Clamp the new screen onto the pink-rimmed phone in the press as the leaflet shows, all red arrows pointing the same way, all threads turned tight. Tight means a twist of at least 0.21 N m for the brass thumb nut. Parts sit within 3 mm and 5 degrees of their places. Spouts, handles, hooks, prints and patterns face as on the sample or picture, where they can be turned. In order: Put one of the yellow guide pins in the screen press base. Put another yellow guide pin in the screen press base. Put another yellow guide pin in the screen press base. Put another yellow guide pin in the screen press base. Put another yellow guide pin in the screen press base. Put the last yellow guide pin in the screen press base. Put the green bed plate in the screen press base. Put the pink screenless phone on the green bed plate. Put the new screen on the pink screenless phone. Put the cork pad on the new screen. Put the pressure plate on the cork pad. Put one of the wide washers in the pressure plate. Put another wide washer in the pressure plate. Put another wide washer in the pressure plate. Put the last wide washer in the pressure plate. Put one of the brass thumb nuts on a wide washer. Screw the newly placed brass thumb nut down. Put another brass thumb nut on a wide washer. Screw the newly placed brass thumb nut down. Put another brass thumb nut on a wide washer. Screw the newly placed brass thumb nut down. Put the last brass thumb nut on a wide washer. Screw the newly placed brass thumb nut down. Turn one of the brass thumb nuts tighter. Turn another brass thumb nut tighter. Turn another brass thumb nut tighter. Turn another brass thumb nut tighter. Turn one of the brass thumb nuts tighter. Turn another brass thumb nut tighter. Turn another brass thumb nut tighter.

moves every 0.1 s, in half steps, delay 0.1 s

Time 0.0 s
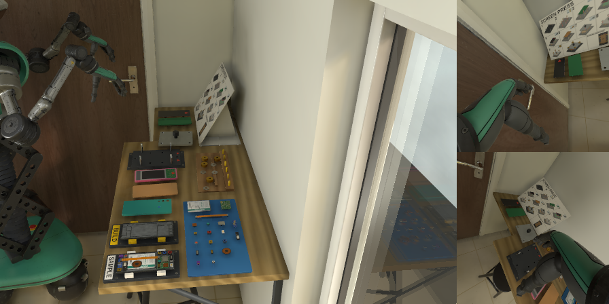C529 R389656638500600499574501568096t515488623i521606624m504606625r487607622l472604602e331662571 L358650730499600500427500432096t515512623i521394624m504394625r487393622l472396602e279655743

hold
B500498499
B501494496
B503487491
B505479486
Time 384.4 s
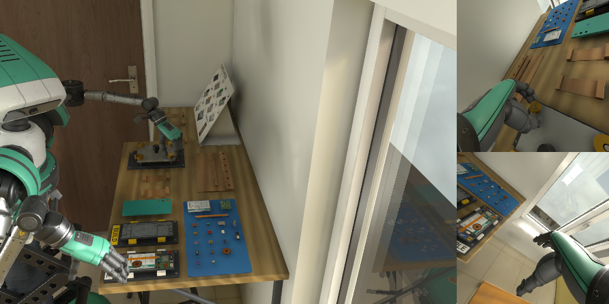C529 R433683430500600499599500513096t515488623i521606624m504606625r487607622l472604602e360701416 L449715628500600500414500552037t515479624i523427625m506428626r490460566l479461559e347661656

Lt500499500
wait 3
L500498498t500496500i500503500m500505500
L498498496t500495500i500505500m500506500
Lm500506500
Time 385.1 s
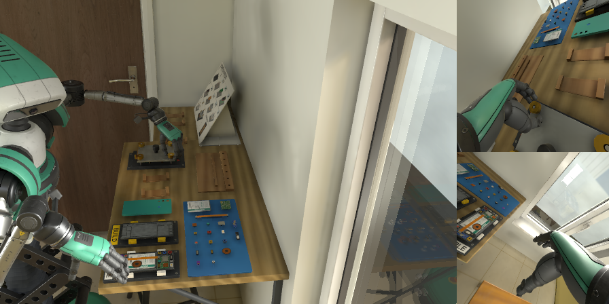C529 R433683430500600499599500513096t515488623i521606624m504606625r487607622l472604602e360701416 L449714627500600500415500552032t515477624i523429625m506430626r490460566l479461559e347661656

Lt500496500i500505500m500506500
Lt500496500i500505500m500506500
Lt500496500i500505500m500506499
Lt500501500i500505500m500500499
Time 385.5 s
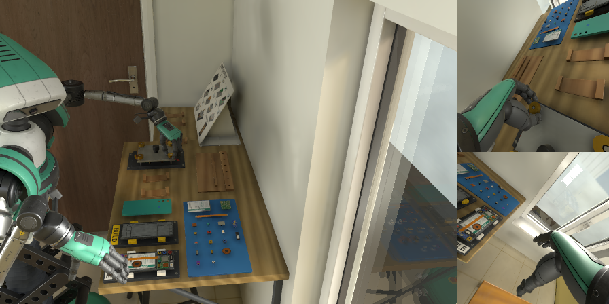C529 R433683430500600499599500513096t515488623i521606624m504606625r487607622l472604602e360701416 L449714627500600500415500552022t515473625i524435626m506436626r490460566l479461559e346661656

L500500500500502500500t501494498i500502499m500504498
L500500502500512500500t502483495i499506498m500509496r500500498l500500498
L500498502500524500500t503474491i498510496m499514494r500500497
L500498500500532500500t502480494i499509497m499511496l501500497
L500498500500536500500t500482494i499510497r500500497
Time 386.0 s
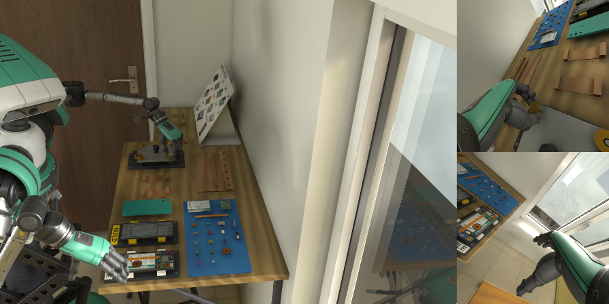C529 R433683430500600499599500513096t515488623i521606624m504606625r487607622l472604602e360701416 L449714627500600500419500559019t516471624i524436625m506437625r490460564l479461558e348662656

L500498500500534500500r500500497l501499498
L500498500500530500500l500500498
L498498500500526500500t497480494i498510497r500500497l500500498
L498498500500522500500t496478492i498511496m501511495l500500498
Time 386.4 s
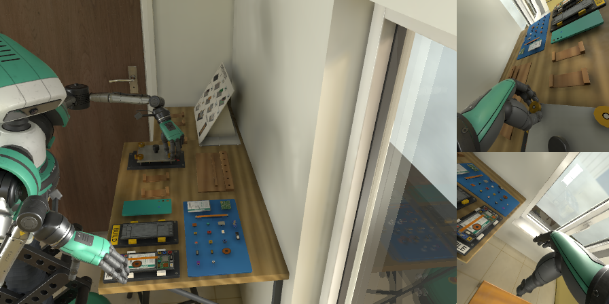C529 R434683430500600499599500513096t515488623i521606624m504606625r487607622l472604602e360701416 L449714627500600500435500576018t519470624i524436625m505439625r491460561l479460555e352664656

L498498500500520500500t495476491i498513496m501512495r500499497l500499498
L498498498500518500500t495475490i498514495l500499498e518502497
L498498498500514500500t493475490l500499498
L496498498500510500500r499499499
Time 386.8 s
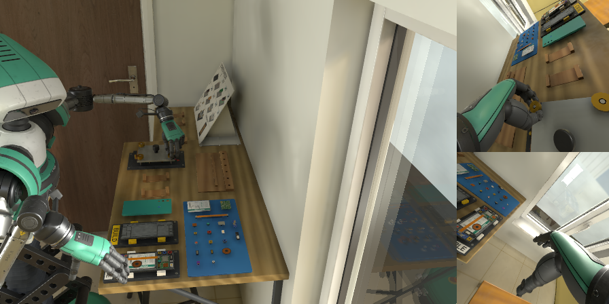C529 R434683430500600499599500513096t515488623i521606624m504606625r487607622l472604602e360701416 L449714628500600500447500585017t521469624i524436625m505439625r491459558l479460553e355666655

L496498498500508500500
L496498498502508502500t490476490r499499499l500499499
L498498500500498500500
hold
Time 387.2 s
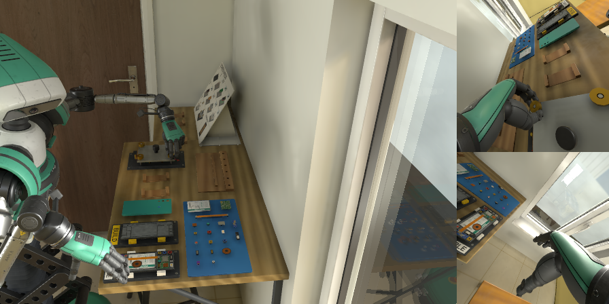C529 R434683430500600499599501513096t515488623i521606624m504606625r487607622l472604602e360701417 L449714628500600500452500588016t521469624i524436625m505439625r490458557l478459551e357666655

Lt489475490r500499499
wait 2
Lt496482494i498511497m500508496
Lt497494498i499504499m500503499
Lt500501500i500499500m500499500
Lt500501500i500499500
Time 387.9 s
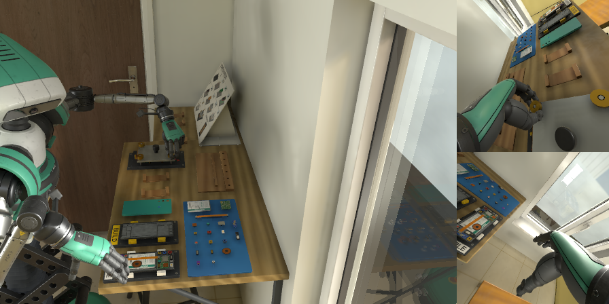C529 R434683430500600499599500513096t515488623i521606624m504606625r487607622l472604602e360701417 L449714628501600500449501586018t521470624i525435625m505439625r490457556l478458551e356666655

L498498498500502500500t499502500i500499500m500498500
Lt499502500i500498500m500498500
L498500498t498506500i500495500m500492500r500501502l500501501
Lt496508500i500494500m501489499r500501504
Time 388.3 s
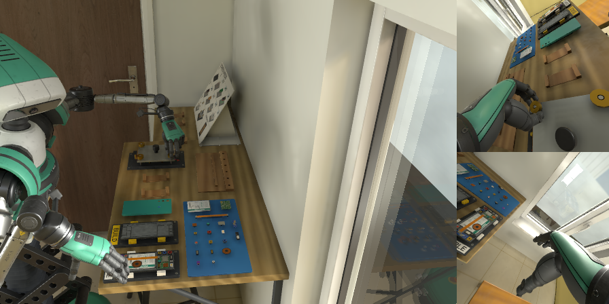C529 R434683430500600499599500513096t515488623i521606624m504606625r487607622l472604602e360701417 L449714628501600500450501587023t521473624i525432626m505436626r490457556l478458551e356666655

Lt496505501i499496500l501502505
Lt496502501m501496500r500501506l501501504
Lm501500500l501502504
Lt498500500r500500504l501502503
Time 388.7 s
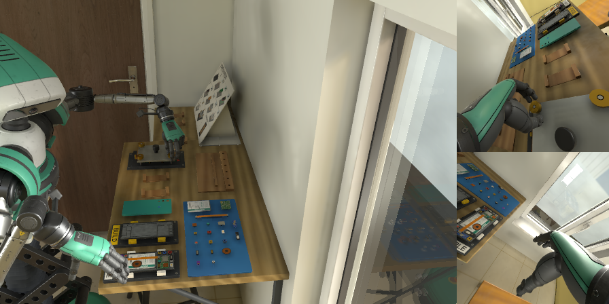C529 R433683430500600499599500513096t515488623i521606624m504606625r487607622l472604602e360701417 L449714628501600500450501587037t516479625i524428626m506426625r490459561l479460555e356666655

Lm500501500r500500502l501501503
Lr500500502l500500502
L500496500r500500502
L500478500l500499501
L496460502500498500500r500501501
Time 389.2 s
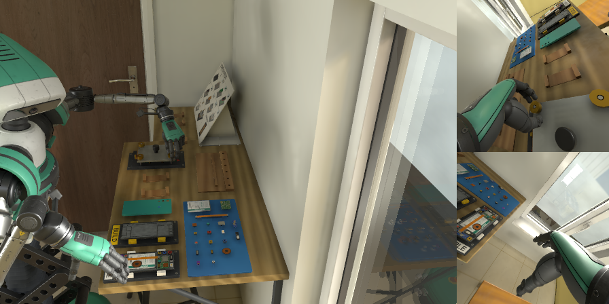C529 R433683430500600499599500513096t515488623i521606624m504606625r487607622l472604602e360701417 L449714628501600500450501587036t515479625i524428626m506427625r490459565l479462559e356666655

L484454509500486500500
L467458519500472500500l500500501
L451468530500464500500
L438480537500462500500
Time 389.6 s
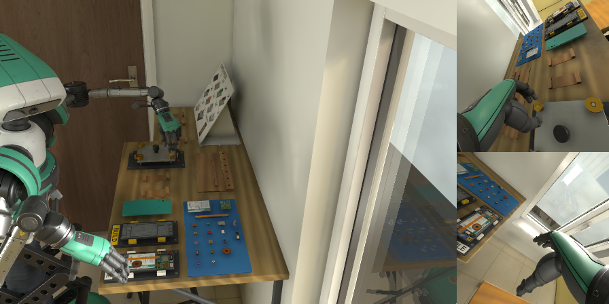C529 R434683430500600499599500513096t515488623i521606624m504606625r487607622l472604602e360701417 L445705630501600500439500579036t515479625i524428626m506427625r490460566l479461559e350662656

L434490541500460500500
L434496541498460502500
L434500541498460502500
L434502543500460500500
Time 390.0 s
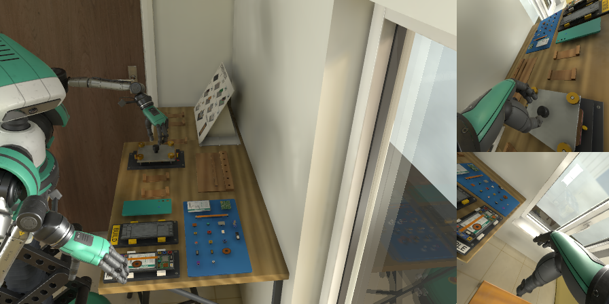C529 R433683430500600499599500513096t515488623i521606624m504606625r487607622l472604602e360701417 L431703639500600500419500559036t515479625i524428626m506427625r490460566l478461560e332648655

L434506543500460500500
L436514539500462500500
L451528530500470502500
L467542523500478502500
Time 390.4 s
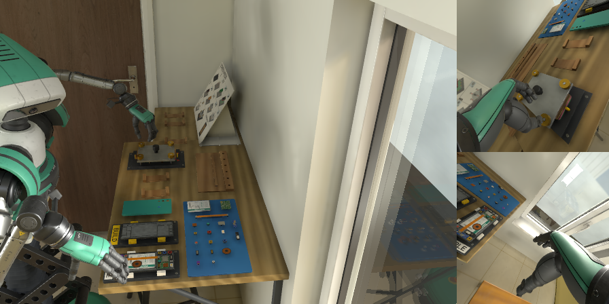C529 R433683430500600499599500513096t515488623i521606624m504606625r487607622l472604602e360701417 L418706648501600500406501534036t515479625i524428626m506427625r490460566l478461560e316636649

L484544511500488500500
L494536506
L500520500
hold
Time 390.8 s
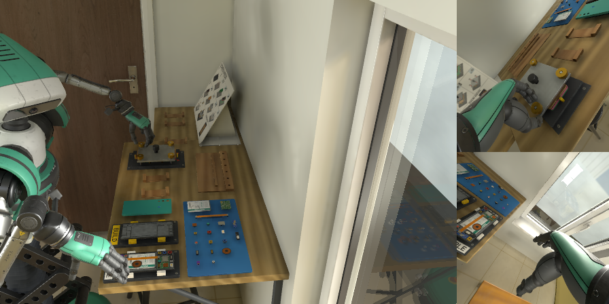C529 R433683430500600499599500513096t515488623i521606624m504606625r487607622l472604602e360701417 L415714650500600500404500526036t515479625i524428626m506427625r490460566l478461560e314634647

hold
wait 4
L498500498t500494500i500506500m500505500
L496502498
Lt500494500i500506500m500505500
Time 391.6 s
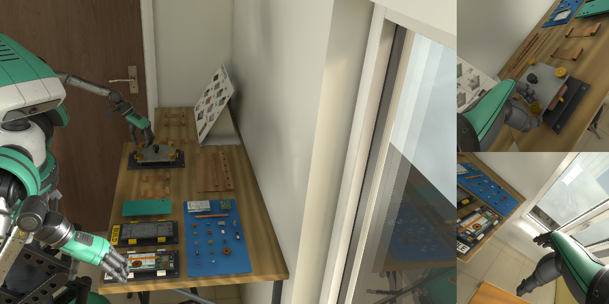C529 R433683430500600499599500513096t515488623i521606624m504606625r487607622l472604602e360701417 L415714650500600500404500527031t515476625i524430626m506430625r490460566l478461560e314634647

Lt500495500i500506500m500505500
Lt500495500i500506500m500505500
Lt500500499i500506500m500505500
Lt500494498i499504499m500502499
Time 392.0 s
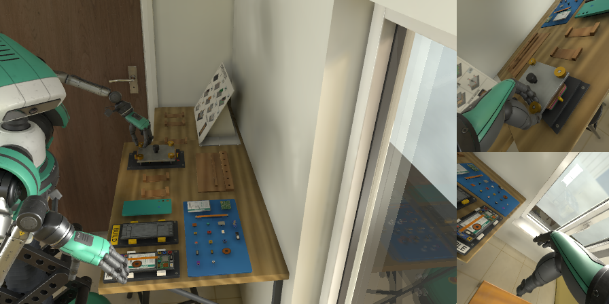C529 R433683430500600499599500513096t515488623i521606624m504606625r487607622l472604602e360701417 L414714649500600500404500527022t515472625i524436626m506435626r490460566l478461560e314634647

Lt501483495i498508497m500506497r500499498l500500498
L500500500500510500500t503472490i498512495m500510495r500500497l501500497
L500500500500524500500t503471489i498514495m499512495
L500500502500532502500r500500497l501499497
L500500500500536500500i498515495r500500497
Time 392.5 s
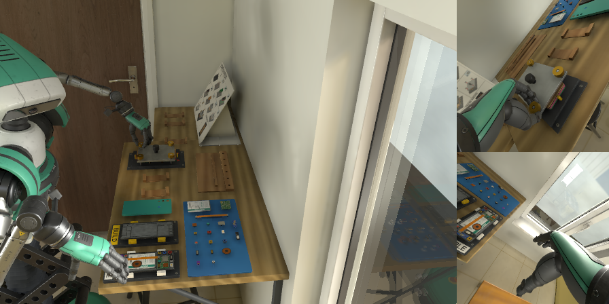C529 R433683430500600499599500513096t515488623i521606624m504606625r487607622l472604602e360701417 L414714649500600500406500534018t517470624i524437625m506436625r490460564l479461557e314636648

L500500500500534500500t499473489l501500498
L500500500500532500500t498473490r500500497l500500498
L500500500500526500500
L500500500500522500500t496473490r500499497l500500498
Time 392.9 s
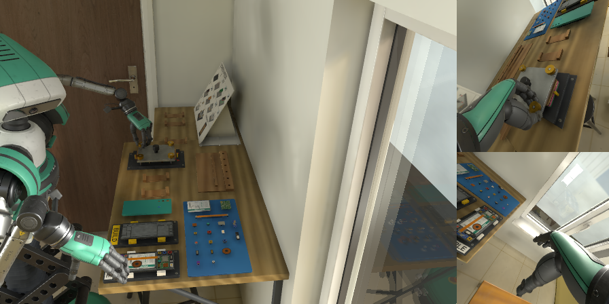C529 R433683430500600499599500513096t515488623i521606624m504606625r487607622l472604602e360701417 L414714650500600500417500555017t519470624i524437626m505437624r490460560l479460555e317641650

L500500500500514500500
L500500500500510500500r500499498l500499498
L500500500500508500500
L500500500502508502500
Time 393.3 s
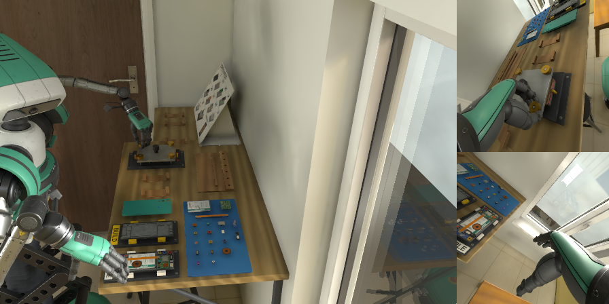C529 R433683430500600499599500513096t515488623i521606624m504606625r487607622l472604602e360701417 L414714650501600500423501564017t519470624i524437626m505437624r490459558l479460552e319643651

L500500500502506502500t494473489r499499499l500499499
L500500500500506500500
L500500500500508500500
L500500500500508500500t494473489r500498499
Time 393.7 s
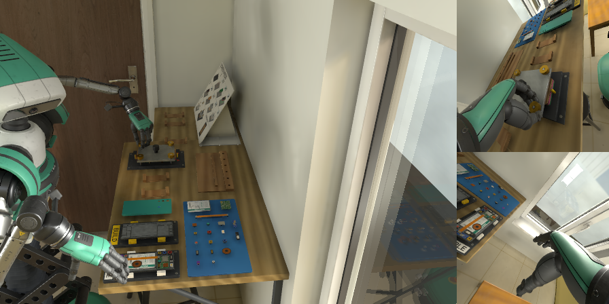C529 R433683430500600499599500513096t515488623i521606624m504606625r487607622l472604602e360701417 L414714650500600500426500567018t519470624i524437626m505437624r490458556l478459551e320644652

L500500500500508500500
L500500500500508500500
L500500500500508500500
L500500500500508500500t493473489m501510495
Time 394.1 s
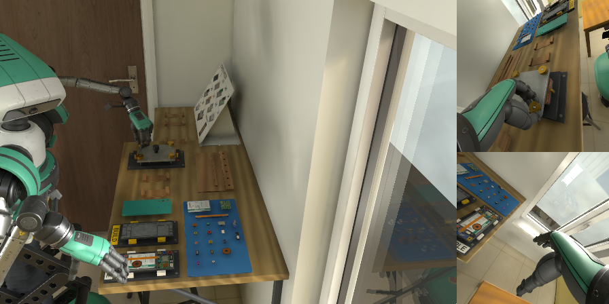C529 R433683430500600499599500513096t515488623i521606624m504606625r487607622l472604602e360701417 L414714650500600500430500571018t518470624i524437626m505437625r490457556l478458551e320644652

L500500500500512500500
L500500500500518500500
L500500500500522500500
L500500500500520500500t493474490m500511496
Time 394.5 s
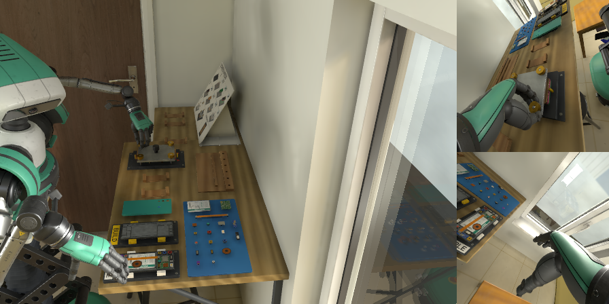C529 R433683430500600499599500513096t515488623i521606624m504606625r487607622l472604602e360701417 L414714650500600500435500576018t517470624i524437626m506437624r490457556l478458551e322645653

L500500500500516500500
L500500500500510500500
L500500500500508500500
L500500500500508500500t492473489
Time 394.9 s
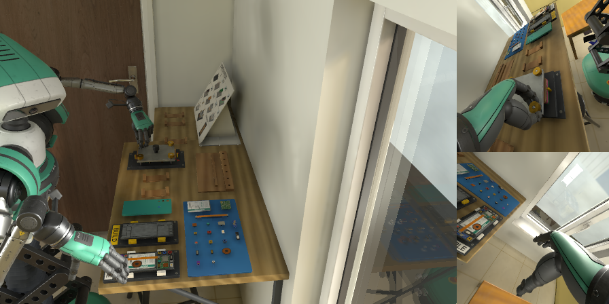C529 R433683430500600499599500513096t515488623i521606624m504606625r487607622l472604602e360701417 L414714650500600500444500583018t517470624i524437626m505437625r490457556l478458551e324647654

L500500500500508500500
L500500500500508500500
L498500500500508502500t501475490i497516494
L498500500500508500500
